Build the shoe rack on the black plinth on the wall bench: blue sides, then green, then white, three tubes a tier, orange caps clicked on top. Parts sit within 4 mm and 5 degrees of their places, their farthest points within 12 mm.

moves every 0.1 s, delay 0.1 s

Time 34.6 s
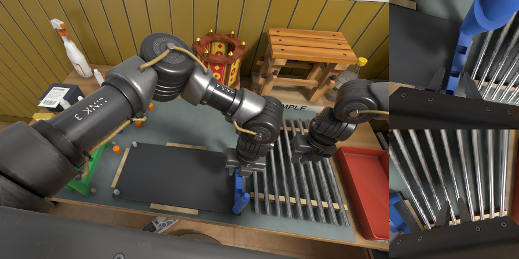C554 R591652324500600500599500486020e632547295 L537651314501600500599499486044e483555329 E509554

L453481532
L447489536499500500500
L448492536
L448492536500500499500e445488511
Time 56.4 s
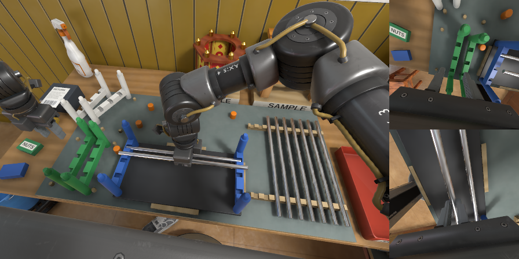C554 R494644319503600499515500599013e546541320 L390624334499600500599501486043e353541289 E509554

R501515500501499500500
hold
R500500499
hold
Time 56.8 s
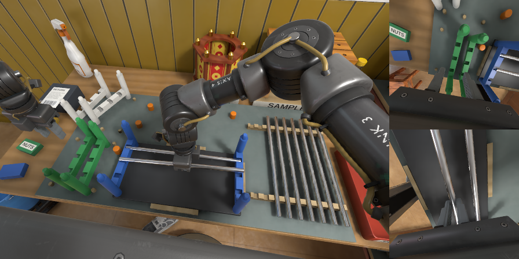C554 R494649319503600500513500599013e543547319 L389624334499600500599501486043e352541289 E509554

R500501500
R501505500500500502500
R501510500499501503500
R501513500
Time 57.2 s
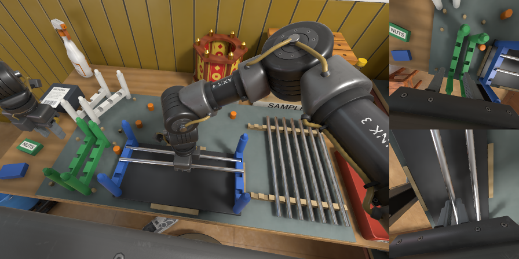C554 R494651319502600500513500599013e544548320 L389624334499600500599501486043e352541289 E509554

R500514501500500501500
R500515500e501517500
R500514500e502519499
R500511500500500501500e506518500 Le500501500
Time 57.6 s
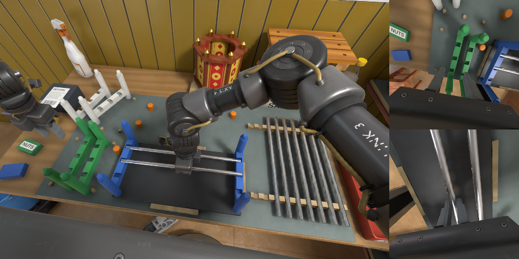C554 R494657319500600499514501599013e545553320 L389624334499600500599501486043e352540289 E509554

R501508500500500502500e508514500
R501508499e506513500
R501510500501501502500e507514500
Re506513500
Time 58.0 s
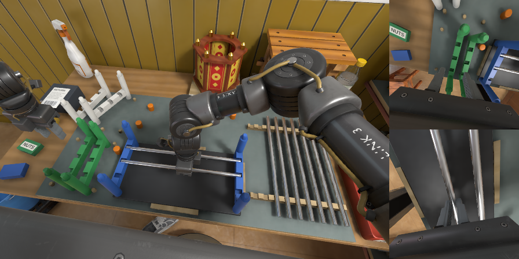C554 R493658320498600500514500599013e548559321 L389624334499600501599501486043e352540290 E509554

hold
hold
hold
R501506500
R501503500499500500510
